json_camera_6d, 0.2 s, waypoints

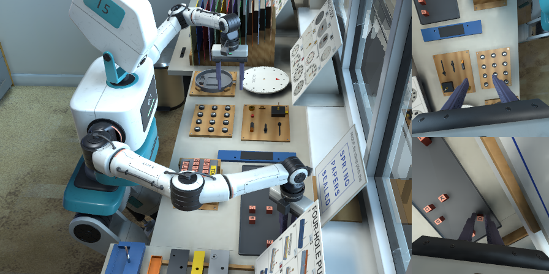R 252 293 1486, 5 78 62, 68 43 -59, 28. L 94 -197 1863, 4 78 62, -99 -3 11, 70. Base. Camera 1958, -5 -78 -62
{"right": {"position": [0.252, 0.293, 1.486], "rotation": [0.735, -0.448, 0.509, 0.677, 0.434, -0.595], "gripper": 0.028}, "left": {"position": [0.094, -0.197, 1.863], "rotation": [-0.103, 0.623, -0.776, -0.994, -0.030, 0.107], "gripper": 0.070}, "base": [0.000, 0.000, 0.000]}

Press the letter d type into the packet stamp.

{"right": {"position": [0.252, 0.296, 1.488], "rotation": [0.735, -0.449, 0.509, 0.677, 0.433, -0.595], "gripper": 0.028}, "left": {"position": [0.094, -0.197, 1.863], "rotation": [-0.103, 0.623, -0.776, -0.994, -0.030, 0.107], "gripper": 0.070}, "base": [0.000, 0.000, 0.000]}
